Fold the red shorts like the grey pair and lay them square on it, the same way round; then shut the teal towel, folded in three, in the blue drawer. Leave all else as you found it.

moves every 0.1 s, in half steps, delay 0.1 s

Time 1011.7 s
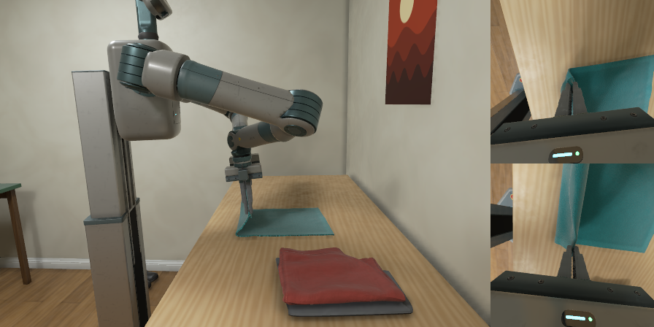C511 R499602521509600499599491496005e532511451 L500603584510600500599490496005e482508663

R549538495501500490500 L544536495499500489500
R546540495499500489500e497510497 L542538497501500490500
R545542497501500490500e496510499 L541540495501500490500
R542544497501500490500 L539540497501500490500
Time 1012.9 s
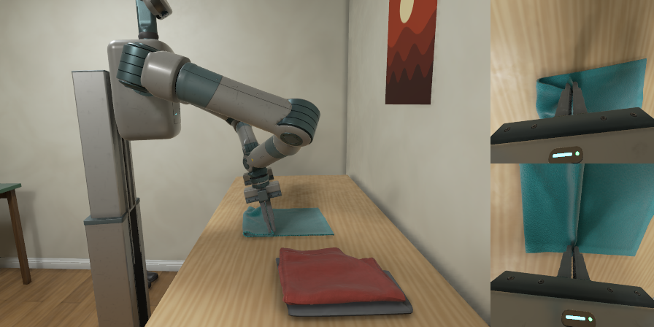C511 R519620520520598499598480496005e530517449 L518619583520598500598480496005e485516657

hold
R501500498501500498539 L501498498501500498539
R507500498 L506498500
R513498498 L513496498
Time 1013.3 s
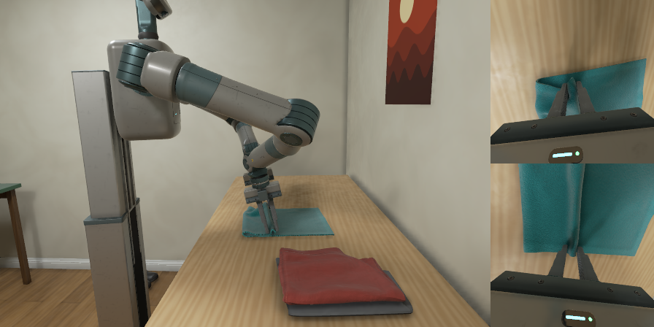C511 R519620520521598499598479496040e530517449 L518620583520598500598480496038e485516657

R518496497 L518496497498500499500
R523492498 L522492495
R524488500500498503500 L524488497499498502500
R521474500501498508500 L521474497501498508500e526472491
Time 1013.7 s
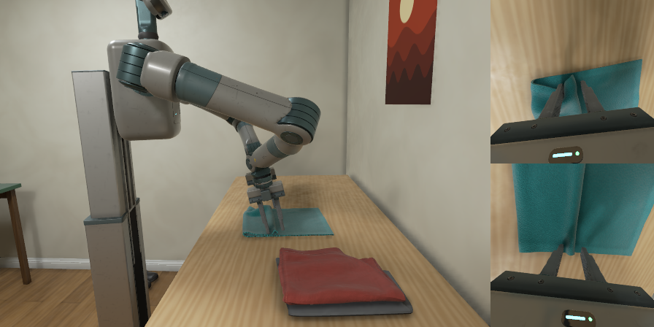C511 R523619520521598500598479496044e530516448 L522619583521598499598479496044e486516657

R518462497500500513500 L518462497501500514500
R515452497500500516500 L515452497501500517500
R515450497501500517500e513450488 L515448497501500517500
R518450497501500517500 L518448497500500516500
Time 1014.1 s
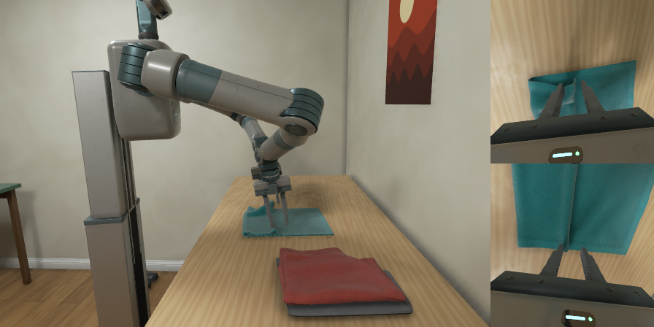C511 R526613520513599500599487496044e532510446 L525613583513599500599487496044e490511656

R521452497501500514500 L521452497501500514500
R520458498500500513500 L521458497500500513500
R520462498499500510500 L520462498501500511500
R517470499501500508500 L517468499501500508500
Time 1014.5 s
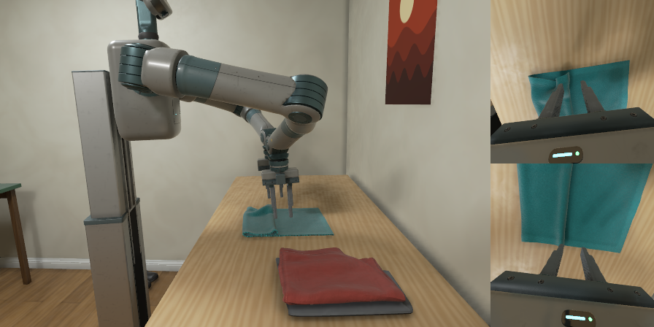C511 R530606520505600500600495496044e533502444 L529605583505600500600495496044e494505654

R513476498502500507500 L513476498500500506500
R510484498500500506500 L510484498
R507488498 L504488498500500503500
hold
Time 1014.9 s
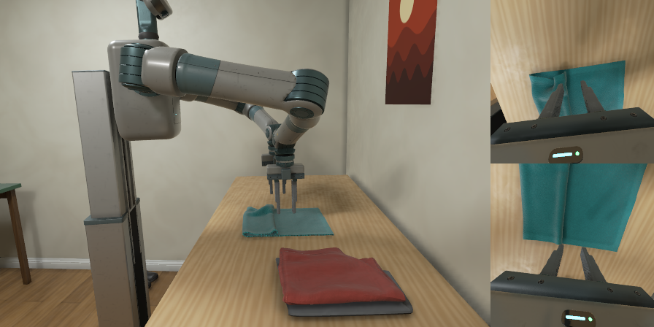C511 R532602520501600500600499496044e534499442 L531602583501600500600498496044e495502653

hold
L498498499
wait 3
R493502502500500500482 L494502498
R485508508 L489508498
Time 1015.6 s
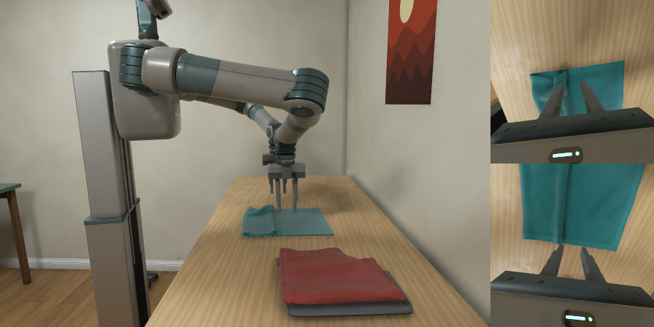C511 R533601520500600500600500496044e534499443 L532601583501600500600499496044e496501653

R474516518 L479516500
R465524525 L469524502
R459532533 L462530502
R453534536 L459534502
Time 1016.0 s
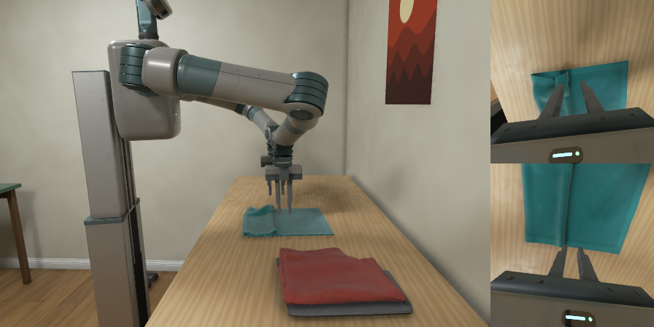C511 R530604522500600500600500496026e534501445 L529604583501600500600499496044e495503654

R454534535 L460536500502500501500e493518502
R456532533 L463532500
R467526527 L469526500
R476518519 L476518500
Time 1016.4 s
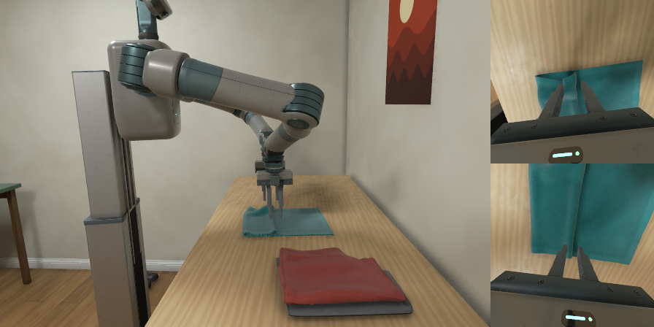C511 R522610529500600500600500496026e533507452 L523610583500600500600500496044e493506654

R485512508 L484512500
R490512502 L491510498
R493516499e498508506 L493512496
R491518498e498508506 L494514498
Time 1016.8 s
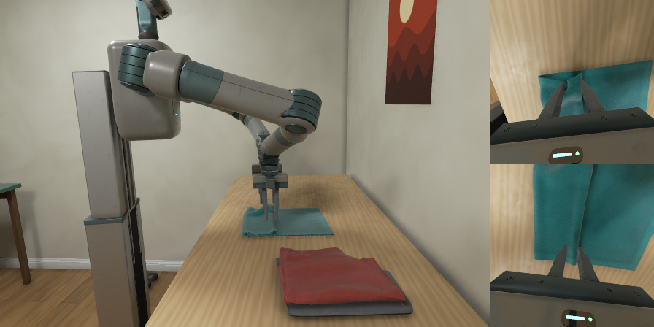C511 R519613531500600500600500496026e533510455 L519613584500600500600500496044e492508654

R490520499 L493516499
R487520500 L493518499
R487518500 L493518499
R486516498 L493518499
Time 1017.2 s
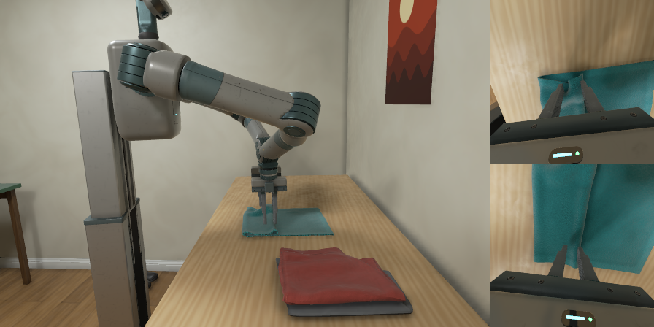C511 R518617532500600500600500496026e532512457 L519616584500600500600500496044e492510654

R483516498 L494518498
R483516498 L494518498
R483514498 L494514498
R486510498 L496512499
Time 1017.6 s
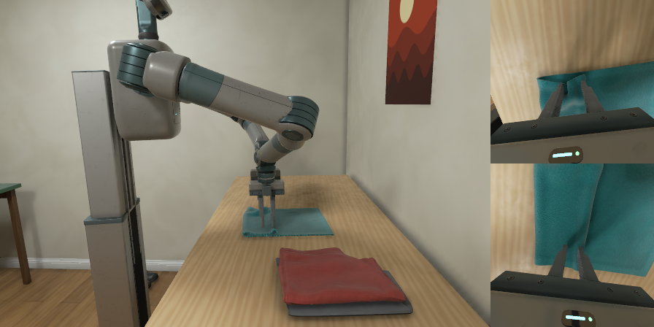C511 R515620532500600500600500496026e531515457 L518619584500600500600500496043e491512653

hold
hold
R496500499
hold
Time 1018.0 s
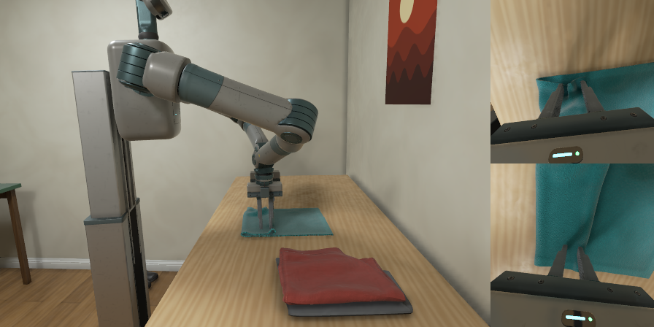C511 R514621532501600500600499496026e531516457 L518621584500600500600500496044e491513653

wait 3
L497500497
R498502499
L498502499
hold
L498500499
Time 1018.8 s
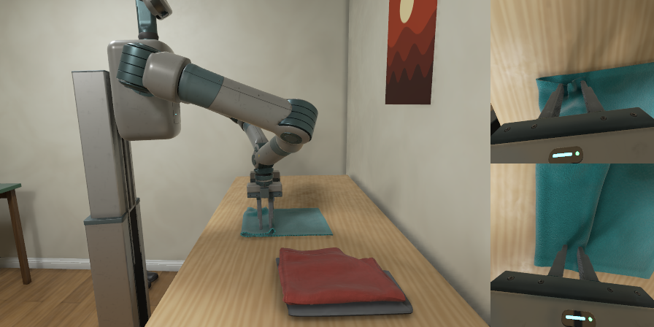C511 R514621532500600500600499496026e531517458 L518621584500600500600500496044e491513653

hold
hold
R497502497
L498500499
hold
L498502499
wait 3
L501500498500500500526
L506500500
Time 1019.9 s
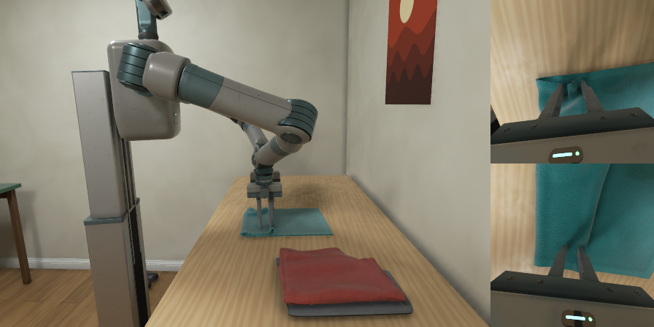C511 R514621532501600500600499496026e531517458 L518622584500600500600500496045e491514653

R498502499 L513500500
L517500502
L516500503
R497502497
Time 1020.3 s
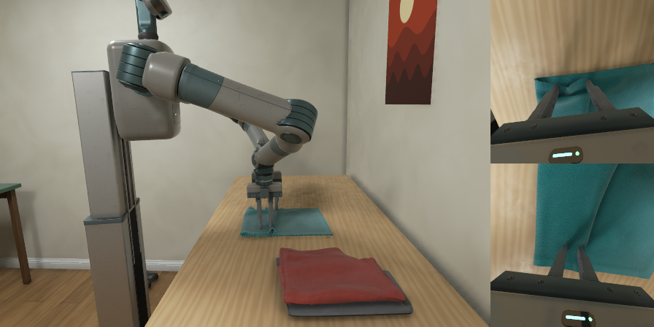C511 R514621532501600500600499496026e531517458 L519622584500600500600500496069e491513653

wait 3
R497500497 L501498498
R497496497 L501494498
hold
L500496500
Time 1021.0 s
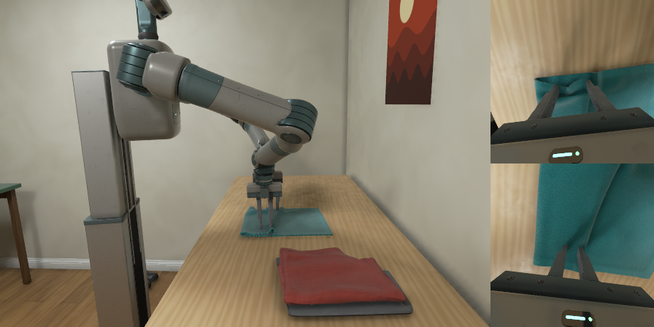C511 R514621532501600500600499496026e531517457 L520622584500600500600500496069e492513652

R498498499
R501498498 L500498500
R504500498 L502498501
R508500499 L503498503
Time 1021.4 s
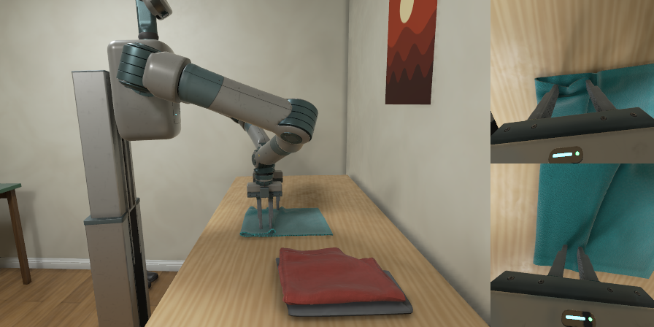C511 R514621532500600500600500496026e531516457 L521621584500600500600500496070e492513653

R514500499 L503498505
R517498499 L503498505
R517500499 L505498507
R517500499 L505498507
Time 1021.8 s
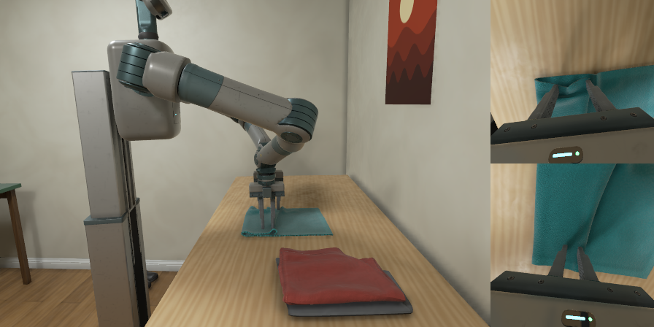C511 R516621532500600500600500496026e531516457 L521621585500600500600500496070e491513653

R517500499 L505498507
R517498499 L503498505
R517498499 L503498505
R518500500 L503498505
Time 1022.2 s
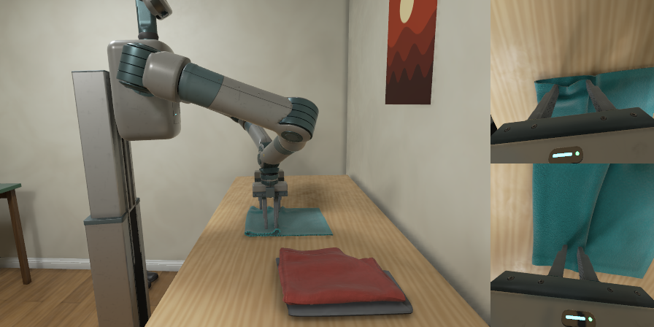C511 R519621532500600500600500496026e531515457 L522621587500600500600500496070e491512654

R518500500 L505498507
R516500500 L505500507
R514498499 L503500505
R511498499 L502498504
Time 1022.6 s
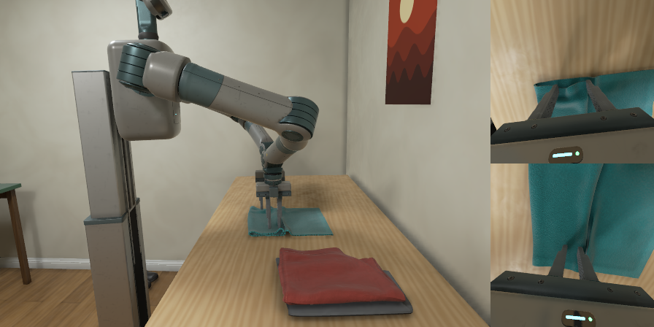C511 R522621532500600500600500496026e531515457 L523621588500600500600500496070e491512654

R508498499 L500498503
R504500498 L500498503
R501500498
hold
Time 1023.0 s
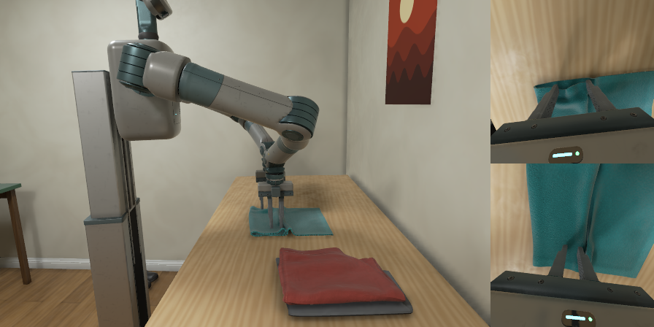C511 R524621532500600500600500496026e531515457 L524621589500600500600500496070e491511654

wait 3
R500492497 L500490497
R500482497 L501480498
R505464497 L505462497500502500500
R508450497502502501500 L511448496
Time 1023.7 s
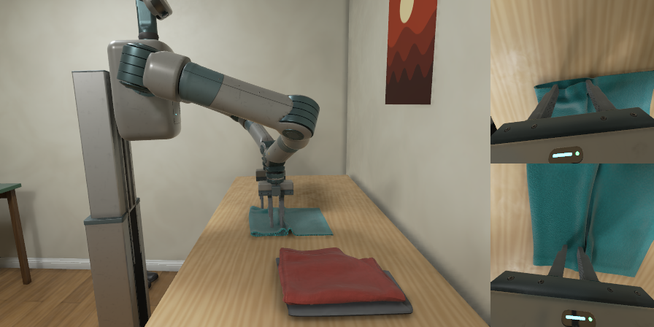C511 R524620532500600500600500496026e532514457 L524620589500600500600500496070e491511655

R518442492 L522440495
R527442487 L534440495
R544446482e511454481 L551448493
R557454480 L562454492
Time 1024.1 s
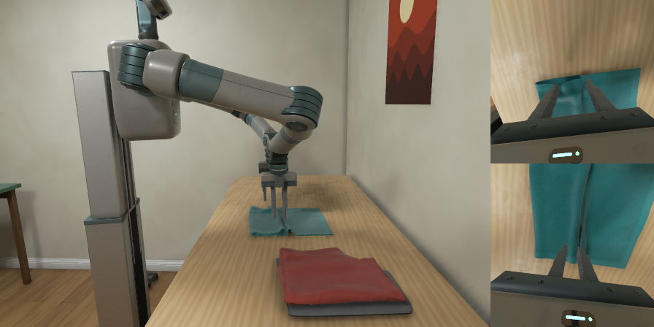C511 R528610531500600501600500495026e533508454 L528610588500600500600500495070e492506656

R546468484 L548470493
L525482495
R504494495 L505494497
hold
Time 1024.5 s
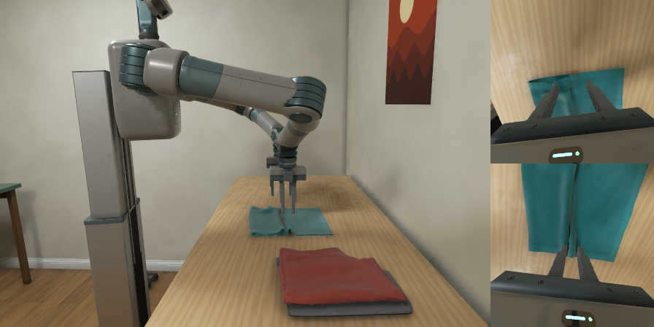C511 R535606529499600501600501495026e534502451 L536606588500600500600500495070e495503653

R498498499
L498498499
hold
hold
R500500497
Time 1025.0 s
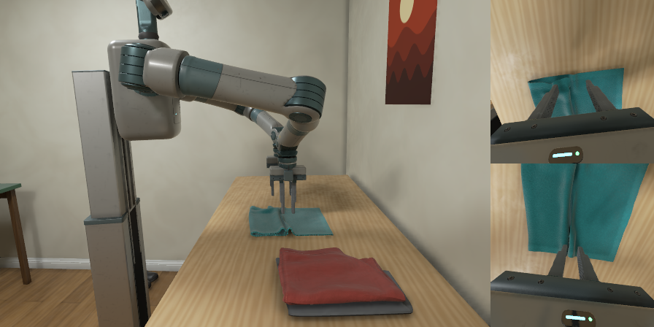C511 R535606529500600500600500495026e534502451 L536605588500600500600500495070e495503653

hold
hold
L500498497
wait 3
R528486489500500500505 L528488495500500500461e517488486
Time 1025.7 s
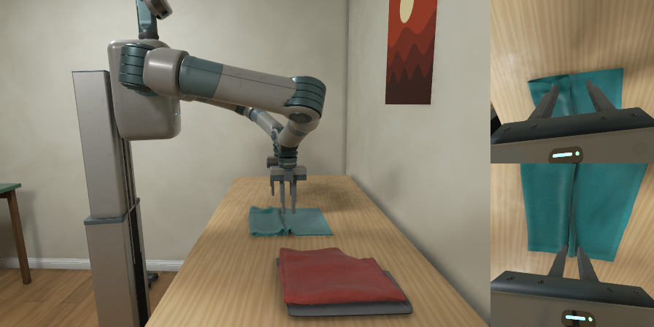C511 R535606529500600500600500495026e534502451 L536605588500600500600500495070e495503653

R555478482 L561480494
R580476474 L587478490
R586486471500498500500 L591486489500498500500
R589500471 L593498487
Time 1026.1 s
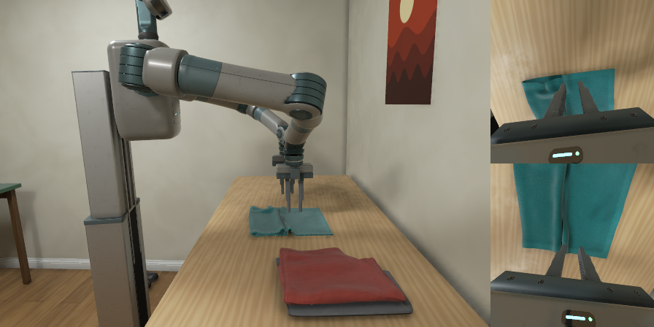C511 R543603527500600500600500495031e535500449 L544603587500600500600500495031e499501650

R590510472 L593508490
R585522475 L590520490
R578530477 L583530492
R560542483 L565542492e531532437
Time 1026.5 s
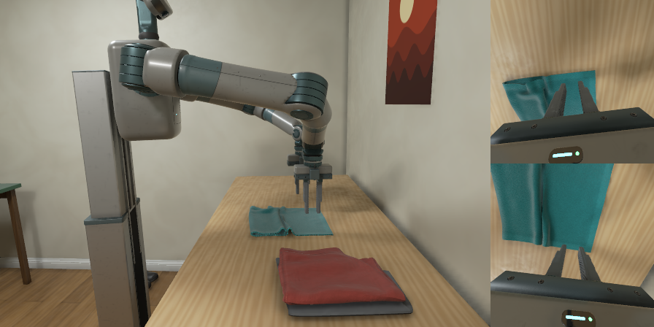C511 R558604522499600500600501496031e535501448 L561604585499600500600501496031e506503641

R543550487 L546550495e523534446
R525558492 L530556496e518534452
R514560496 L517560499e508540460
R506548500 L508550499
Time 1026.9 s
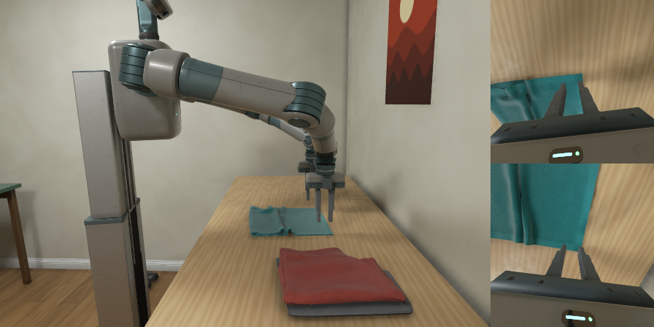C511 R567613519499600500600501496031e534506451 L570613584499600500600501496031e510508632

R502534501 L503536500
R500518500 L500518500
L498506499
R498500499
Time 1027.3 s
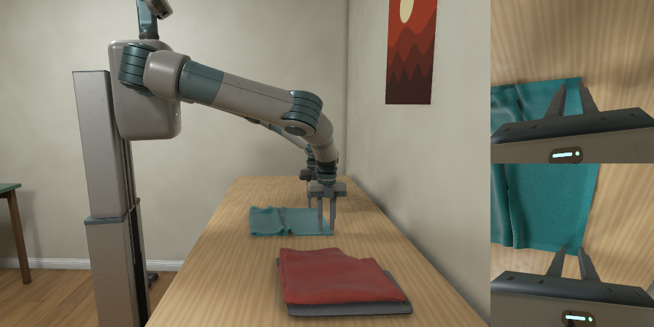C511 R568620520499600500600501496031e532511454 L572620585500600500600500496031e510512628

hold
hold
hold
hold
R497496500 L496498499
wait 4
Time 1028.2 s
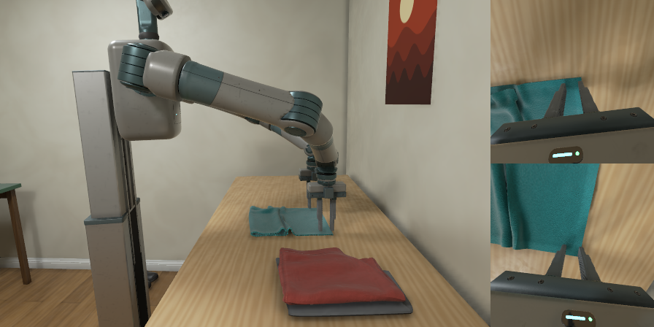C511 R568620520500600500600500496031e532511454 L572621584500600500600500496031e510513628

R498500499 L498500499
R498502499 L498502499
R497506497 L498504499
R496506499 L497504500
R496506499 L497504500
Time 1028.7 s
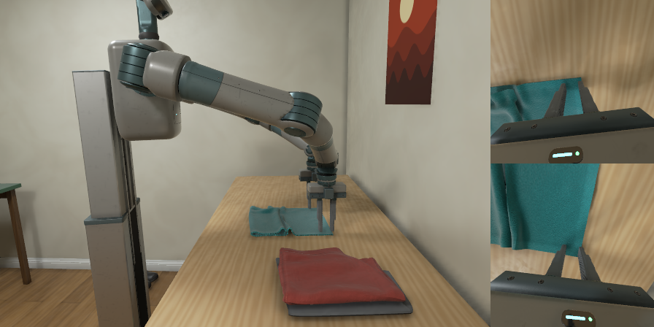C511 R568621520500600500600500496031e532512454 L572621584500600500600500496031e510513628

R497506500 L496504499
R498506499 L497506497
R498506499 L498506499
R498506499 L498506499
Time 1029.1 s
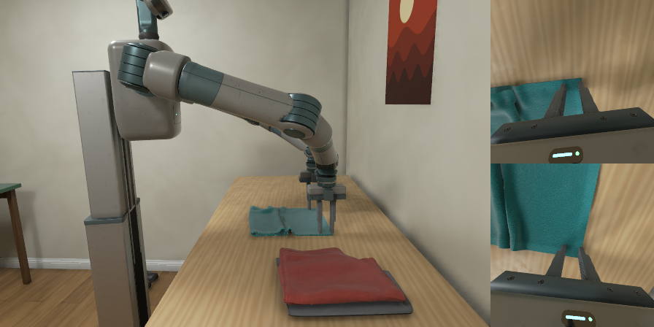C511 R568622520500600500600500496031e532512454 L571623584500600500600500496031e510514627

R498506499 L498504499
R498508499
R498506499
hold
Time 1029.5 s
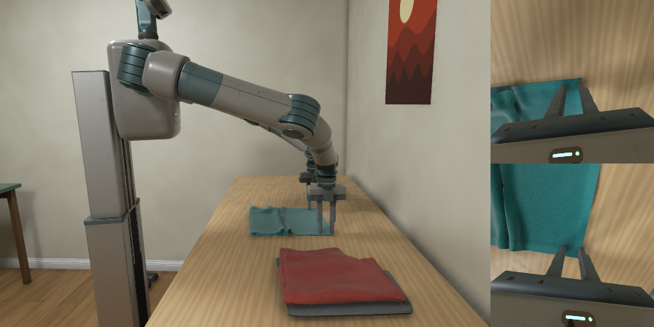C511 R568623520500600500600500496031e532513455 L572623584500600500600500496031e510514627

hold
R498504499500500500490 L498504499500500500490
R498504499500500500490 L498504499500500500490
R497504497498500499490 L498502499500500500490
R497504497498500499490 L497502500500500500490
